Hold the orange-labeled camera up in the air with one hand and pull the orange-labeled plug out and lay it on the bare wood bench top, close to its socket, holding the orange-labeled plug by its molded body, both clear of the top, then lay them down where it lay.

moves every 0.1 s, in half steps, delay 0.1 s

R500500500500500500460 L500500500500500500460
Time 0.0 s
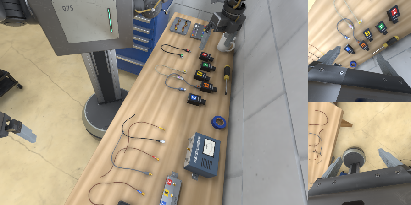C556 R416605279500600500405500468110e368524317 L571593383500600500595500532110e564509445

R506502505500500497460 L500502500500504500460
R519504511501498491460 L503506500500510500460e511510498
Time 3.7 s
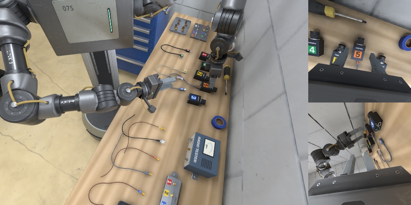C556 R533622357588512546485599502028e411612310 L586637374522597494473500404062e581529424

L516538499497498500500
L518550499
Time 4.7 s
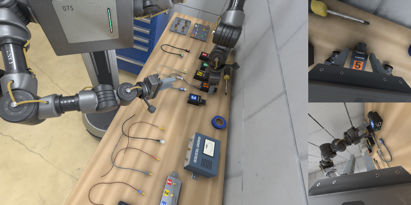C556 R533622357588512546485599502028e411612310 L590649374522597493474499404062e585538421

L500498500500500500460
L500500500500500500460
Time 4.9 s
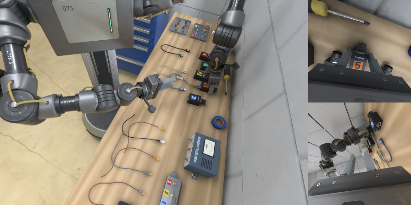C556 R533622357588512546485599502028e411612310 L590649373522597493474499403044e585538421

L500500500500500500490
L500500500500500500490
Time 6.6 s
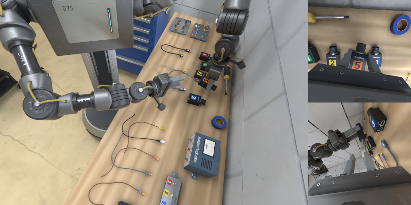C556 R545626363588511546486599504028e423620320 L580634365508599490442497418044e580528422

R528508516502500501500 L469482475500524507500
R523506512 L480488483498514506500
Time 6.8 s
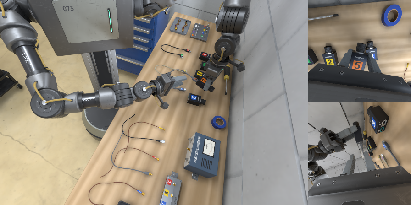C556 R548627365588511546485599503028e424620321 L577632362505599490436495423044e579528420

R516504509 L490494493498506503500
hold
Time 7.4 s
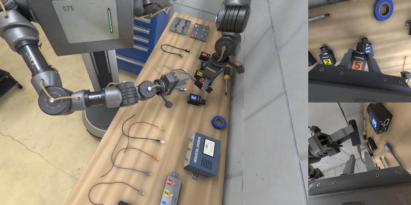C556 R552628367588511546485599504028e428621323 L574631360501599488431493428044e579527420

hold
R506500505
R513502509
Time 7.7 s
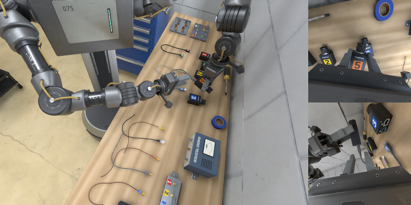C556 R552628367588511546485599504028e428621324 L574631360501599488431493428044e579527420

R524504515501502498500
R531504518
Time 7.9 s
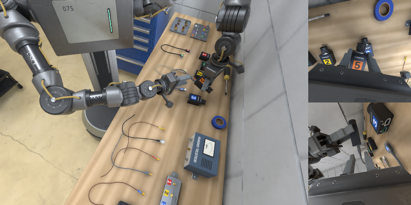C556 R553628368588511546485599504028e429621324 L574631360502599488431493428044e579527420

R531504518
R524502515498500499500
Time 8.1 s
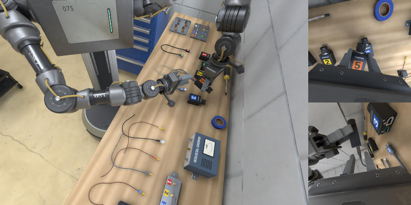C556 R557628370588510546486599505028e434621328 L574631360502599488431493428044e579527420

R513502507
R505500504
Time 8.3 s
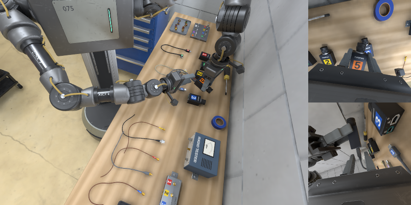C556 R559629371588510546486599504028e435621329 L574631360502599488431493428044e579527420

hold
hold
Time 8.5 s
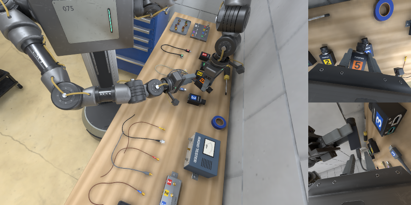C556 R560629372588510546486599504028e436621330 L574631360502599488431493428044e579527420

R500500500500500500472
hold
hold
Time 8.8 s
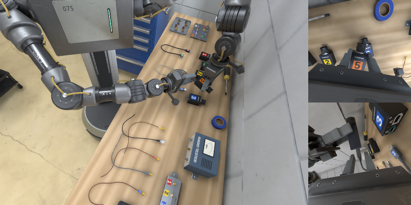C556 R560629372588510546486599504028e436621330 L574631360502599488431493428044e579527420

hold
hold
hold
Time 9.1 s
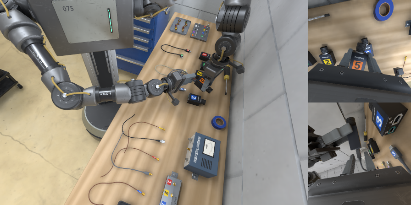C556 R560629372588510546486599504028e436621330 L574631360502599488431493428044e579527420

hold
hold
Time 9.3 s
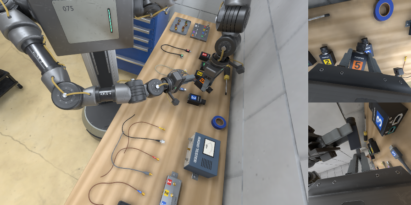C556 R560629372588510546486599504010e436621330 L574631360502599488431493428044e579527420

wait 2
R496498502
R495498504
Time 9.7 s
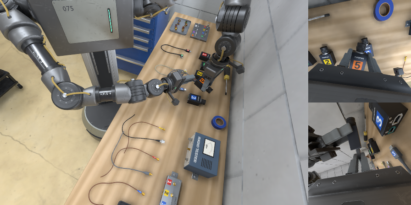C556 R560629372588510546486599504010e436621330 L574631360501599488431493428044e579527420

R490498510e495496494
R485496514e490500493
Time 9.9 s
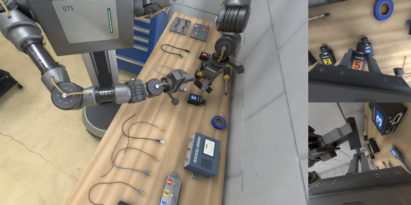C556 R559629372589511545486599504010e435621329 L574631360501599489431492428044e579527420

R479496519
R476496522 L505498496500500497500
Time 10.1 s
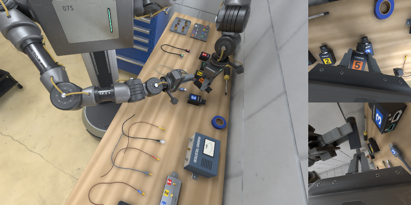C556 R558628374589510545486599504010e434621329 L574631360501599489431493428044e579527420

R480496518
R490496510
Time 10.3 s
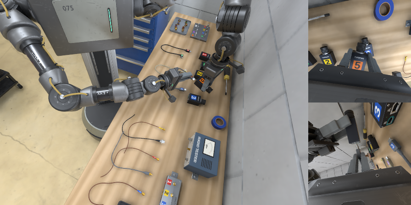C556 R556628375588511545486599504011e433622328 L574631360502599489431493428044e579527419

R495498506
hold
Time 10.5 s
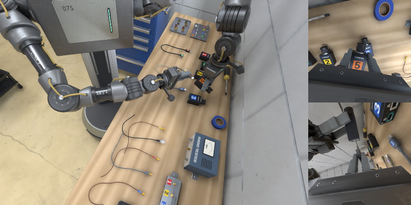C556 R555628376588510546486599504010e433623328 L574631360502599489431493428044e579527419

hold
hold
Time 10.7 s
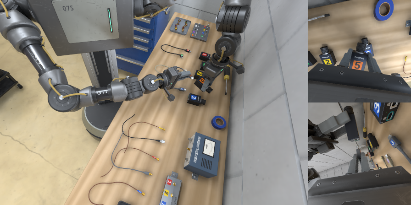C556 R555628376588510546486599504010e433623328 L574631360502599489431493428044e579527419

L505502506500494500500
L513506512500488497500
L525512523500478493500
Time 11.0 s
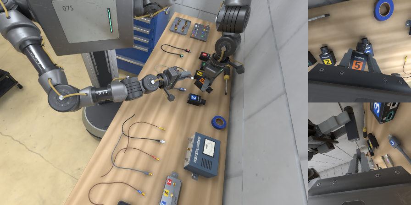C556 R555628376588510546486599504010e433623328 L574631360502599489432493427044e579527420

L537518531501470491500
L542522538501464488500
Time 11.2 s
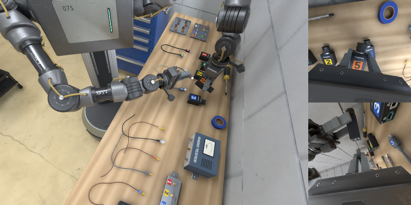C556 R555628376588510546486599504010e433623328 L578633363506599489439495421044e580528422

L543524539499462487500
L542526538498464489500
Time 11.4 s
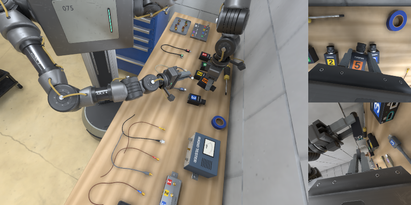C556 R555628376588510546486599504010e433623328 L582636367511599491450497414044e581530423

L540530534498466489500
L530536524499472492500
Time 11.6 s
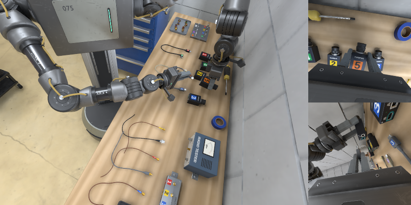C556 R555628376588510546486599504010e433623328 L587639371516598491461498408044e583532424

L518542516499478494500
L507540507498486496500
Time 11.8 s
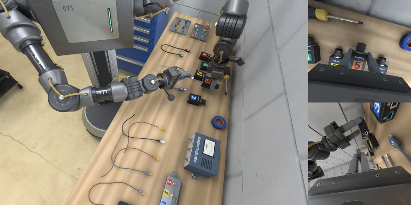C556 R555628376588511546486599504010e433623328 L589641373519598493468499405044e583533424

L500532503
L499520502
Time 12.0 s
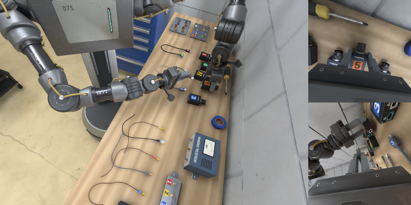C556 R555628376588511546486599504010e433623328 L590647374521598493474499403044e585537422

L500508500
hold
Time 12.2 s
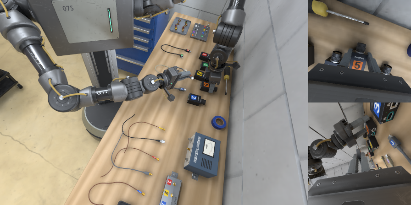C556 R555628376588510546486599504010e433623328 L590649374521597493474499403044e585538421

hold
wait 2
L497500500500500500519
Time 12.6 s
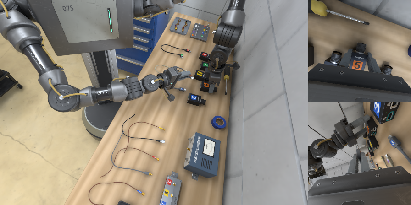C556 R555628376588510546486599504010e433623328 L590649373521597493474499403044e585538421

hold
hold
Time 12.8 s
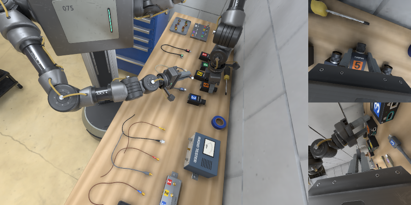C556 R555628376588510546486599504010e433623328 L590649374521597493474499403055e585538421

hold
hold
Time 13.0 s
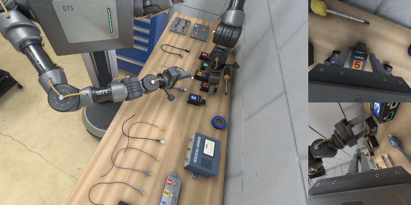C556 R555628376588510546486599504010e433623328 L590649374521597493474499403063e585538421

hold
L500494500
L497484500
L489468502502502501500
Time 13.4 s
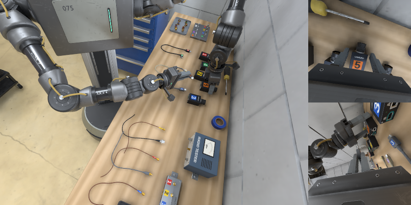C556 R555628376588510546486599504010e433623328 L590648373521597493474499403063e585537422

L479450502505506504500
L467438498507512510500
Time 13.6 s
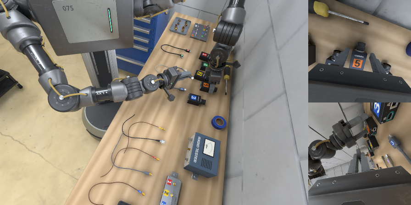C556 R555628376588510546486599504010e433623328 L589645374520598493473499404063e584534423

L455434497511518518500
L449436495514524522467
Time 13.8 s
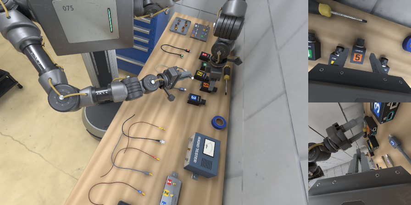C556 R555628376588510546486599504010e433623328 L585638373516599495469501405063e581529424

L446438493515528523500
L444444492516528526500
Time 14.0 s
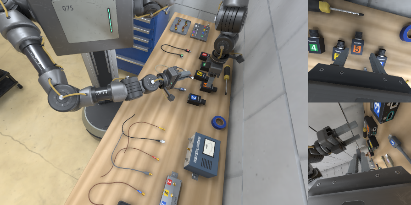C556 R555628376588510546486599504010e433623328 L580632373508600499460502408063e578525424

L443452493514528528500
L444464492512528528500
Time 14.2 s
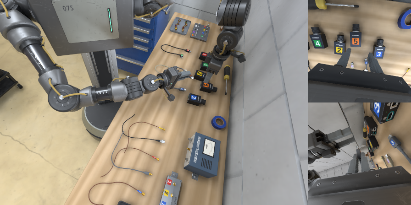C556 R555628376588510546486599504010e433623328 L574626372499600504451503413037e576522423

L446476493509528529500
L450486494507526527500
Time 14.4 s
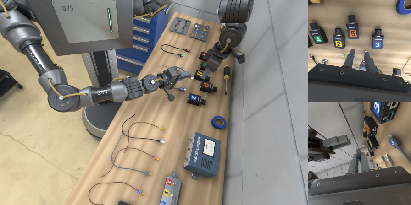C556 R555628376588510546486599504010e433623328 L569622371490599508442501418030e575521421

L456494496507522525500
L466498495504516518500
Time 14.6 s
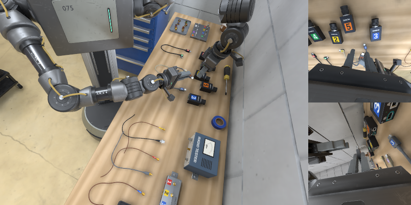C556 R555628376588510546486599504010e433623328 L564621371482598512435497424030e575522419

L480502498502508511500
L490504500501504506500
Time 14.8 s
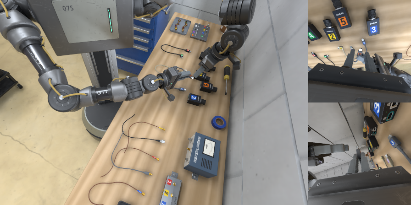C556 R555628376588510546486599504010e433623328 L561621370477596514432495427030e575522418

hold
hold
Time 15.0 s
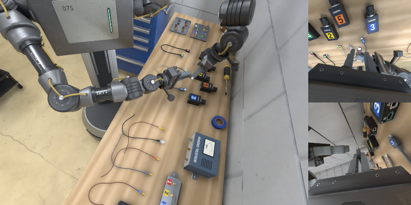C556 R555628376588510546486599504010e433623328 L560622370475596515431494428030e575522418

hold
L499506502500496500500
L498512503500492500500
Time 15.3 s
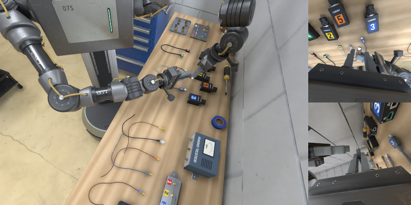C556 R555628376588510546486599504010e433623328 L560622370475596515431493428030e575523418

L496522505502492501500
L494528505502492501500
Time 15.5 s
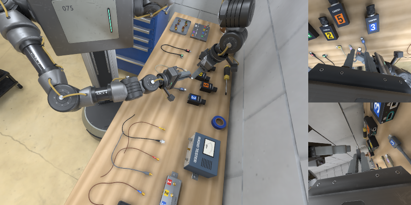C556 R555628376588510546486599504010e433623328 L560623371475596514433493426030e576523418

L492528504
L493522503
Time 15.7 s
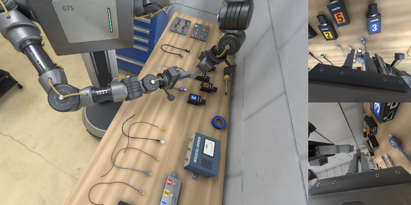C556 R555628376588510546486599504010e433623328 L559627371474595514436494424030e578526417

L496514502
L496508502
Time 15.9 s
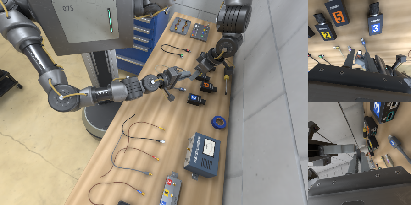C556 R555628376588510546486599504010e433623328 L559629371474596514436494424030e578527417

hold
hold
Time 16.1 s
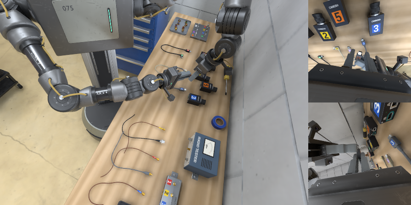C556 R555628376588510546486599504010e433623328 L558629372474595514436494424030e578527417

hold
L500498500498500499471
hold
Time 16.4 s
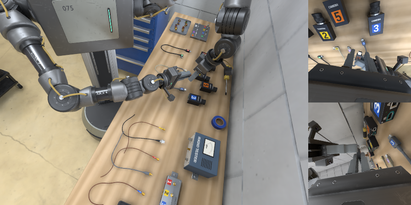C556 R555628376588510546486599504010e433623328 L558629372474596514436494424030e578527417

L500500500500500500500
hold
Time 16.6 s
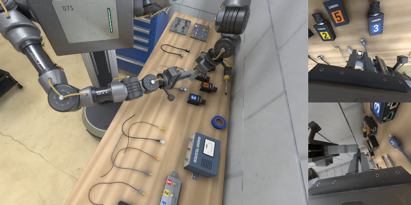C556 R555628376588510546486599504010e433623328 L558629372474596514436493424016e578527417

L500500500
hold
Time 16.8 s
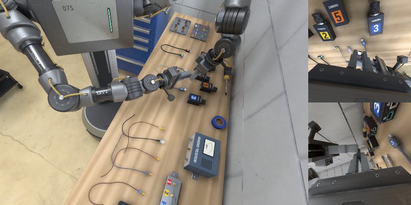C556 R555628376588510546486599504010e433623328 L558629372474596514436493424015e578527417

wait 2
R498500499500500500519
hold
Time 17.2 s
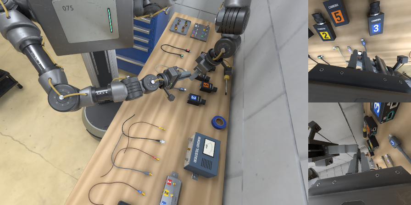C556 R555628376588510546486599504010e433623328 L558629372474596514436493424015e578527417

hold
hold
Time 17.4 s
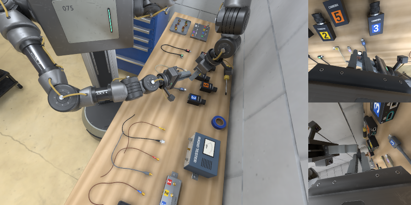C556 R555628376588510546486599504026e433623328 L558629372474596514436494424015e578527417

hold
hold
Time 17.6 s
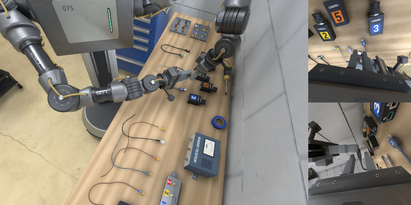C556 R555628376588510546486599504029e432623328 L558629372474596514436494424015e578527417

R494498498
R486498492
R468494487 L500500500500498500500
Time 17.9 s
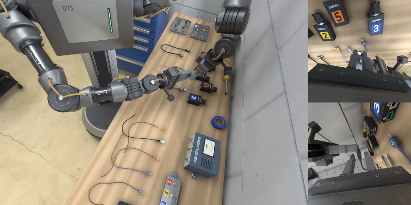C556 R555628376588511546486599504029e432623328 L558629372474596514436494424015e578527417

R446488478e451500465 L502504501501496498500
R426480473e432496453 L509512504501488496500
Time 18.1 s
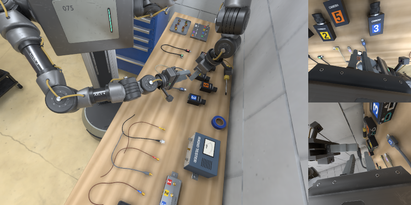C556 R551627374588511546486599505029e427623324 L559629372474596514436494423015e578527417

R411474470e422496451 L516520509501480491500
R407472475e418494453 L523530512501472488500
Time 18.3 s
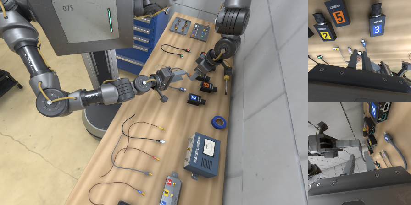C556 R543625371588511545486599505029e419623319 L560631372475596513440495420015e580528418

R412472478 L528538516502468487500
R430476484 L528548513502468487500
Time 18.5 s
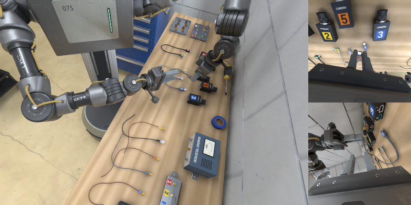C556 R535623369589511545486599505029e415623317 L561633373478597511446497416015e580529419

R454484489 L525558513501470488500
R477492494 L520562510501478491500
